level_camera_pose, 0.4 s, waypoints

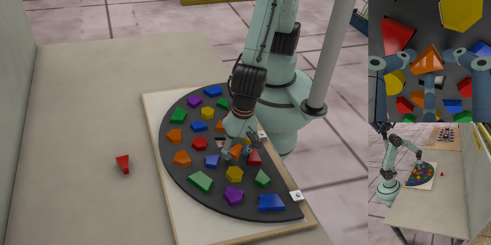R 166 696 624, 0 100 1, -98 0 17, 45, tips 0 -31 146, 26 15 146, -27 15 147. Base. Camera 742, 2 69 73, 100 -2 0
R542674406500600501402500517045t500500500i500500500m500500500 B500500500

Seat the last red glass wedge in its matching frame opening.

R540670406500600501402500517047t500499500i501501500m499501500
